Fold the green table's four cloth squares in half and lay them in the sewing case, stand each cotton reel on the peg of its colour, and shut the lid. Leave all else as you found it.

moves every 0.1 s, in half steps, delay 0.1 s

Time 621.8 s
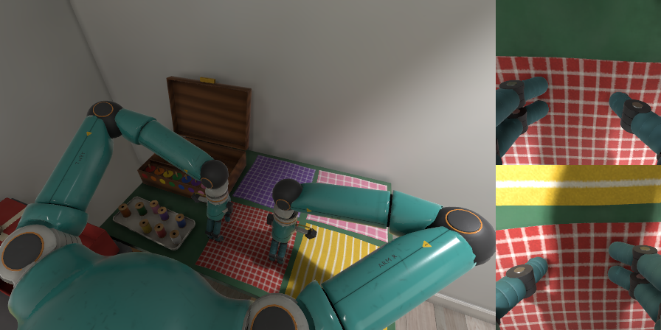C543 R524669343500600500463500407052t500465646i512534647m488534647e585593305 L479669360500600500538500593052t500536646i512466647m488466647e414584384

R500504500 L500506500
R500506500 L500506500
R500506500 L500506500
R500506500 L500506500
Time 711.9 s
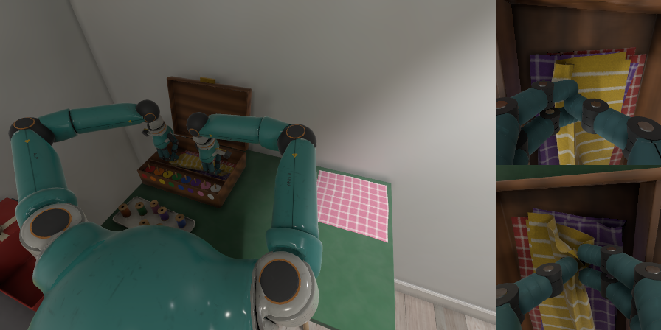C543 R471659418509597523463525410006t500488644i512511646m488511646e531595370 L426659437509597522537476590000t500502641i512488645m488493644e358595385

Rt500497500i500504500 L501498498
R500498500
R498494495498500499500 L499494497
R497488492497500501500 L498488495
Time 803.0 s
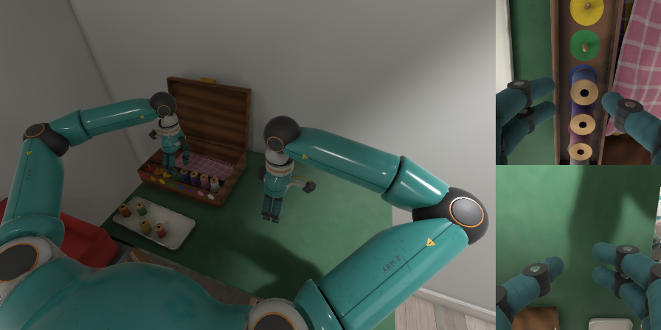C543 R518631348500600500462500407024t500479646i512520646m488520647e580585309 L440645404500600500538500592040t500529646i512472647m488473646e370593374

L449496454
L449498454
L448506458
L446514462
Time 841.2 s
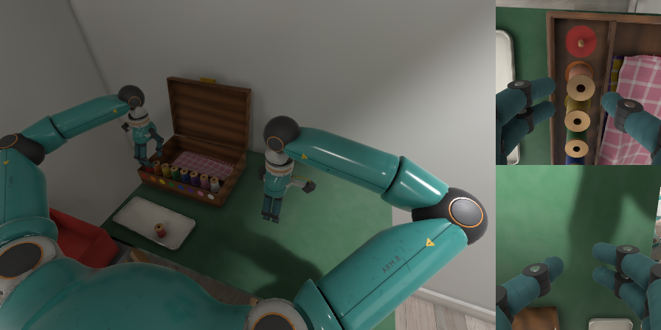C543 R518631348500600500462500407024t500479646i512520646m488520647e580585309 L415645416500600500538500593040t500529646i512473646m488472647e359597370

L508498435
L508496430
L511496429
L512500430
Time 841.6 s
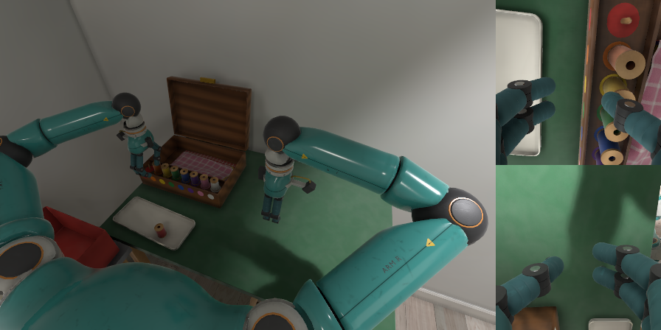C543 R518631348500600500462500407024t500479646i512520646m488520647e580585309 L417645400500600500538500593040t500529646i512473646m488472647e353595365

L512502430500500500500
L518506432e487492489
L522510433e496490494
L524512434
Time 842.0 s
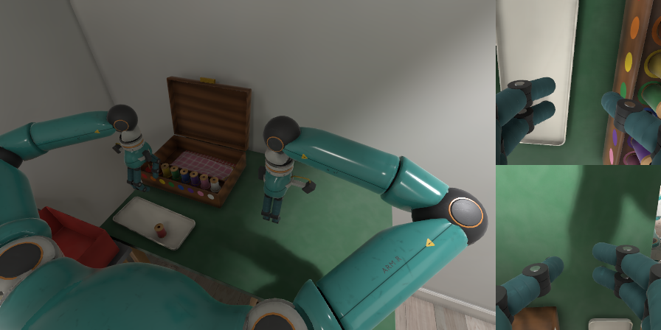C543 R518631348500600500462500407024t500479646i512520646m488520647e580585309 L421646385500600501538499593040t500529646i512473646m488472647e350594363

L524512434
L524512434
L526512435
L526514435
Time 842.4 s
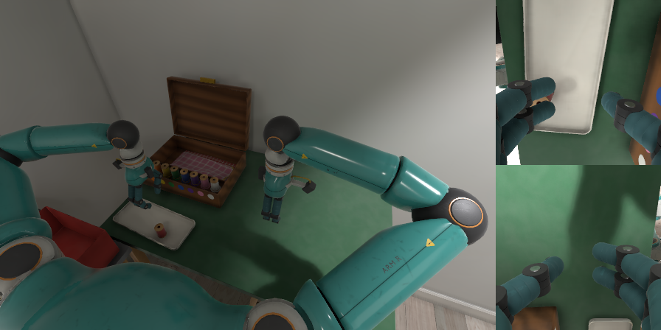C543 R518631348500600500462500407024t500479646i512520646m488520647e580585309 L425648373500600500538500593040t500529646i512473646m488472647e351594363

L523514436
L519510447
L515506463
L507504481
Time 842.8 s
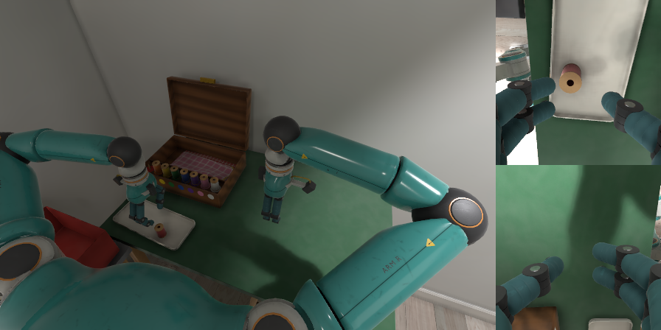C543 R518631348500600500462500407024t500479646i512520646m488520647e580585309 L430650359500600500538500593040t500529646i512473646m488472647e356594367

hold
hold
hold
L500506500
L500514500
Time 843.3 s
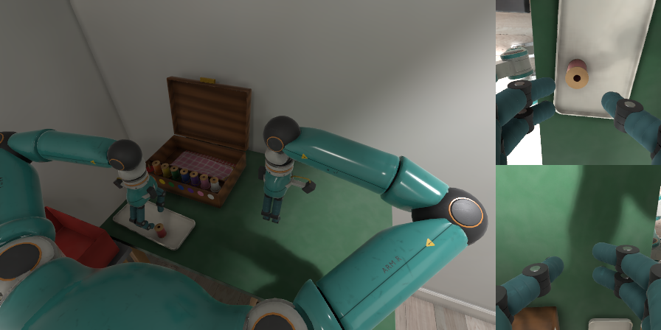C543 R518631348500600500462500407024t500479646i512520646m488520647e580585309 L431651359500600500537500593040t500529646i512473646m488472647e357594367

L500522500
L500526500e499506502
L500530500e499506502
L499530502
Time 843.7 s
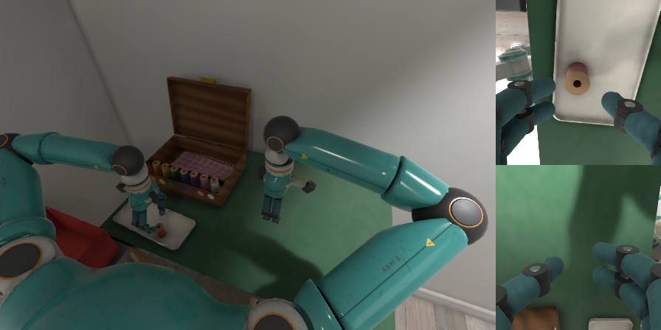C543 R518631348500600500462500407024t500479646i512520646m488520647e580585309 L430657359500600500538500593040t500529646i512473646m488472647e357595368

L500530500
L500528500
L500530500
L500528500
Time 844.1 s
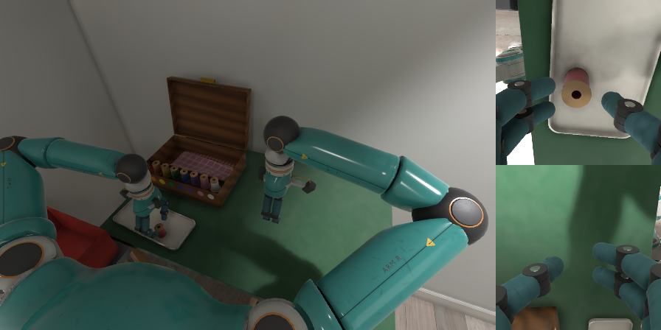C543 R518631348500600500462500407024t500479646i512520646m488520647e580585309 L430662359500600500538500593040t500529646i512473646m488472647e357598368

L500524500
L500516500
L500508500
hold
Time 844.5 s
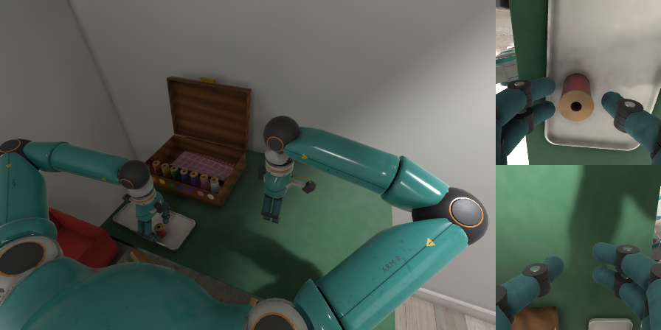C543 R518631348500600500462500407024t500479646i512520646m488520647e580585309 L430667359500600500538500593040t500529646i512473646m488472647e357601369

hold
Lt500495500i500504500m500504500
Lm500505500
Lt500495500i500504500m500505500
Lt500495500i500504500m500505500
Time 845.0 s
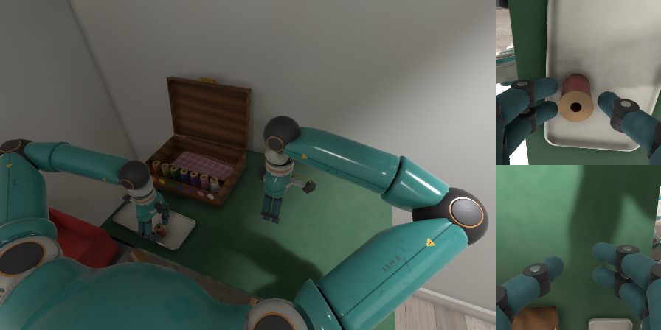C543 R518631348500600500462500407024t500479646i512520646m488520647e580585309 L430667359500600500538500593031t500524646i512476646m488476647e357601369

Lt500495500i500504500m500505500
Lt500495500i500504500m500505500
Lt500495500i500504500m500505500
Lt500495500i500504500m500505500
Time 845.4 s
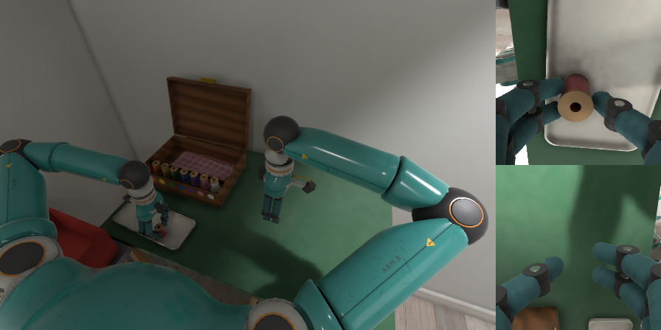C543 R518631348500600500462500407024t500479646i512520646m488520647e580585309 L430667359500600500538500593022t500519646i512480646m488481647e357601369

Lt500499500i500501500m500500499
Lt500495498i500503499m500504499
Lt500490496i500506498m500507498
Lt500486494i500510497m500511497
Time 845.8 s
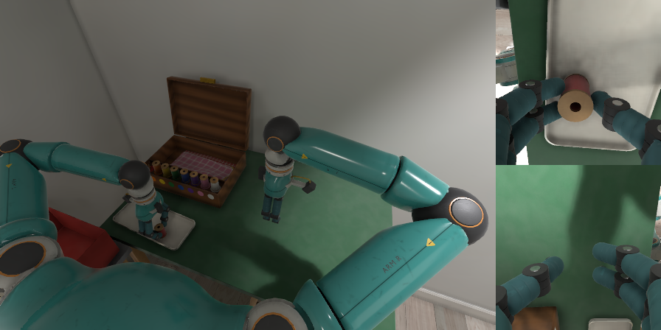C543 R518631348500600500462500407024t500479646i512520646m488520647e580585309 L430667359500600500538500593020t500518646i512481647m488482647e357601369

hold
Li500510497m500511496
hold
hold
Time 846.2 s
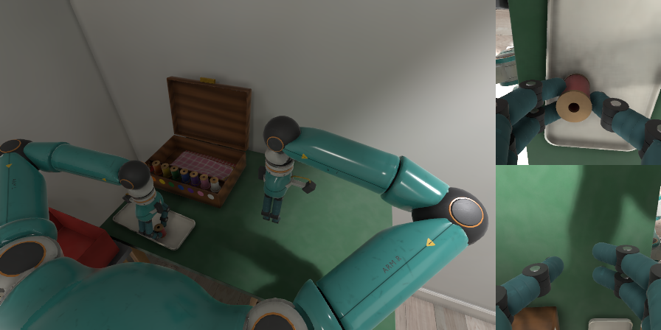C543 R518631348500600500462500407024t500479646i512520646m488520647e580585309 L430667359500600500538500593018t500517645i512481646m488482647e357601369

hold
hold
L500488500
L500476500
L500460500
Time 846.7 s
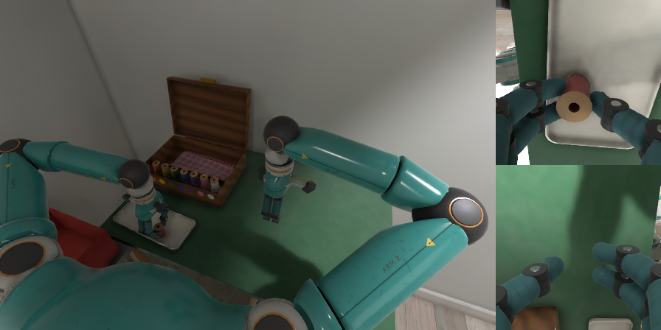C543 R518631348500600500462500407024t500479646i512520646m488520647e580585309 L430665359500600500538500593018t500517645i512481646m488482647e357601369

L500450500
L496448505
L490450513
L484456524
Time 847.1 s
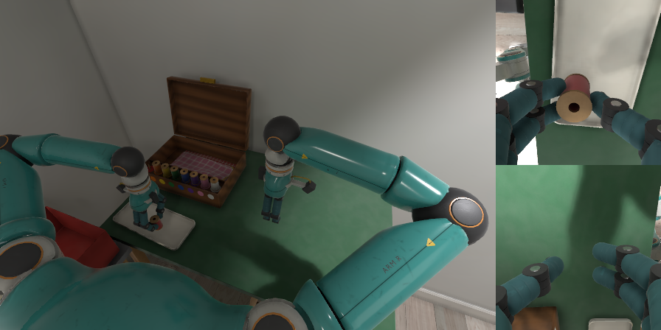C543 R518631348500600500462500407024t500479646i512520646m488520647e580585309 L429653360500600500538500593018t500517645i512481646m488482647e355595367

L479462532
L476472540e476486478
L475480542
L474486544
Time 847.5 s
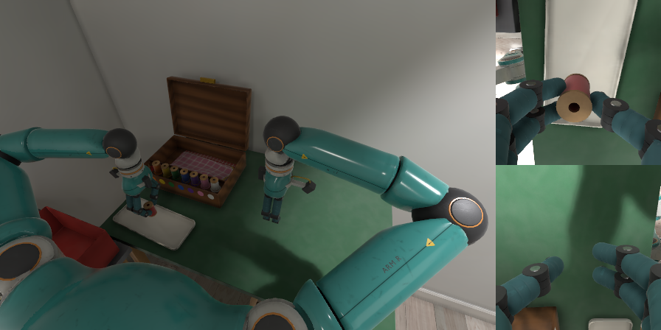C543 R518631348500600500462500407024t500479646i512520646m488520647e580585309 L425647367500600500538500593018t500517645i512481646m488482647e352593363

L473492547
L474494550
L474494550
L475494548
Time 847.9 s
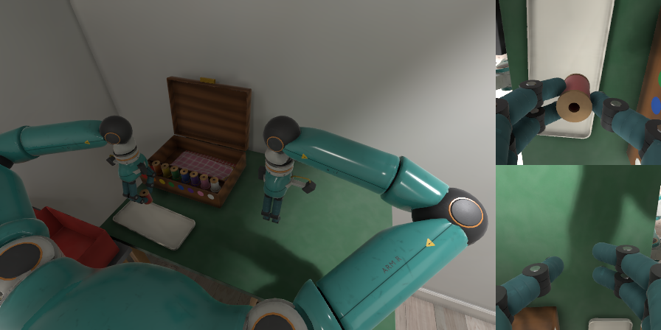C543 R518631348500600500462500407024t500479646i512520646m488520647e580585309 L419645379500600500538500593018t500517645i512481646m488482647e347593360

L475496548
L474496550
L474494550
L475494548
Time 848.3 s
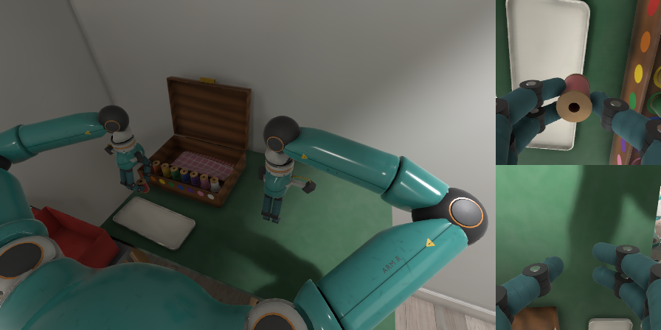C543 R518631348500600500462500407024t500479646i512520646m488520647e580585309 L414644388500600500538500593018t500517645i512481646m488482647e346594359

L475494548
L475494548
L475494548
L475494548
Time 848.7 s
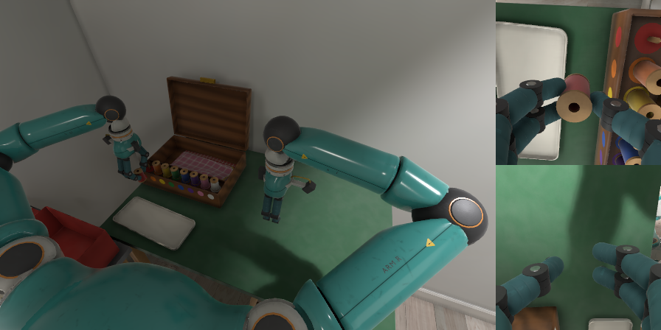C543 R518631348500600500462500407024t500479646i512520646m488520647e580585309 L408643399500600500538500593018t500517645i512482646m488482647e346595359

L477494549
L488498553e515498512
L500504556
L506506556
